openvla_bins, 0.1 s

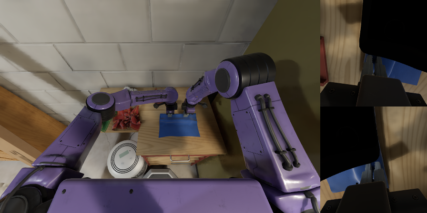R 179 57 754, -5 59 81, -1 -81 59, 8. L 67 56 752, 5 58 81, 0 81 -58, 9. Base. Head 0 54. Camera 1532, 0 -58 -81

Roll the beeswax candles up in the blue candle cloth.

128 128 128 128 128 128 25 128 128 128 128 128 128 25 128 128 128 128 128
